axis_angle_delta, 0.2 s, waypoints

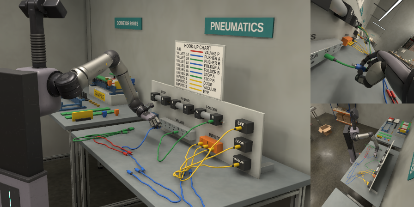R 449 -407 937, 10 -52 -85, -58 -72 38, 3, tips 13 27 90, 17 47 92, 5 37 53, -8 36 47. Base. Camera -1099 -1292 1488, 84 49 -23, 51 -86 1

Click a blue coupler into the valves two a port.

position: 3.2 0.1 -2.9; rotation: -0.17 0.13 0.98 5.1; gripper: 0.0; thumb: 0.4 1.6 -0.8; index: 0.2 -1.6 -1.0; middle: 0.0 0.0 0.0; ring: 0.0 0.0 0.0
base: 0.0 0.0 0.0
